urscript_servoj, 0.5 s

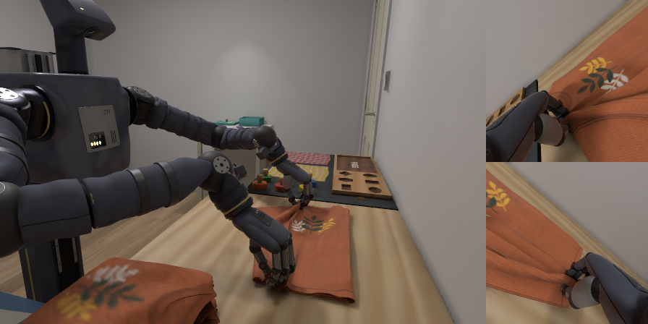R joints 67 39 -73 98 41 -73 59, 618 -159 16, 1 0 -100, 100 0 1, 0, tips 16 45 121, 20 60 125, 4 58 124, -12 54 122, -28 56 109. L joints 57 43 -59 98 40 -74 49, 618 209 16, 1 0 -100, -100 0 -1, 0, tips 16 -45 121, 19 -61 125, 4 -59 125, -13 -56 122, -28 -57 110. Torso joints 592. Base. Camera 715 -663 355, -28 93 -24, 96 29 1
servoj([1.1672, 0.6796, -1.2736, 1.7043, 0.7123, -1.2790, 1.0285]) # right
rq_move(255) # right
set_thumb([0.016, 0.045, 0.121]) # right
set_index([0.020, 0.060, 0.125]) # right
set_middle([0.004, 0.058, 0.124]) # right
set_ring([-0.012, 0.054, 0.122]) # right
set_little([-0.028, 0.056, 0.109]) # right
servoj([1.0015, 0.7469, -1.0350, 1.7150, 0.6962, -1.2931, 0.8487]) # left
rq_move(255) # left
set_thumb([0.016, -0.045, 0.121]) # left
set_index([0.019, -0.061, 0.125]) # left
set_middle([0.004, -0.059, 0.125]) # left
set_ring([-0.013, -0.056, 0.122]) # left
set_little([-0.028, -0.057, 0.110]) # left
set_torso([0.592])
set_base([0.000, 0.000, 0.0000])

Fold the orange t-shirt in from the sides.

servoj([1.2072, 0.6617, -1.2529, 1.6688, 0.7600, -1.3090, 0.9869]) # right
set_thumb([0.019, 0.069, 0.108]) # right
set_index([0.020, 0.042, 0.118]) # right
set_middle([0.005, 0.051, 0.121]) # right
set_ring([-0.012, 0.055, 0.122]) # right
servoj([1.0446, 0.7301, -1.0181, 1.6804, 0.7390, -1.3249, 0.8125]) # left
set_thumb([0.019, -0.070, 0.108]) # left
set_index([0.020, -0.041, 0.117]) # left
set_middle([0.005, -0.049, 0.121]) # left
set_ring([-0.013, -0.054, 0.122]) # left
set_little([-0.028, -0.055, 0.110]) # left
set_base([0.000, 0.000, -0.0002])
